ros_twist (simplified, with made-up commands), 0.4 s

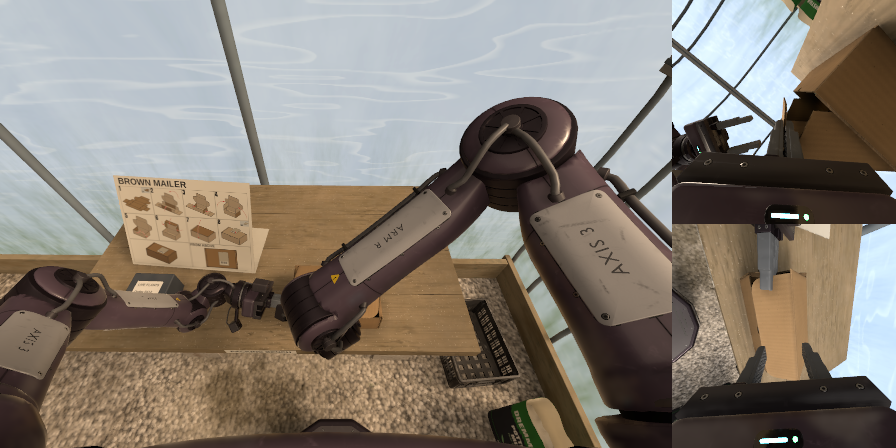R 397 4 1036, 56 -1 -83, 83 -2 56, 51. L 428 101 959, -11 -98 -14, 81 -1 -58, 2. Base. Head 0 49. Camera 133 3 1616, 65 0 -76, 0 -100 0

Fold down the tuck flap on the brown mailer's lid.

right_twist: {linear: {x: 0.091, y: 0.000, z: -0.123}, angular: {x: -0.01, y: -0.02, z: 0.01}}
right_gripper: {position: 0.051}
left_twist: {linear: {x: 0.003, y: -0.001, z: -0.001}, angular: {x: 0.00, y: -0.01, z: 0.00}}
left_gripper: {position: 0.016}
cmd_vel: {linear: {x: 0.000, y: 0.000}, angular: {z: 0.000}}
head: {pan: 0.00, tilt: 0.00}
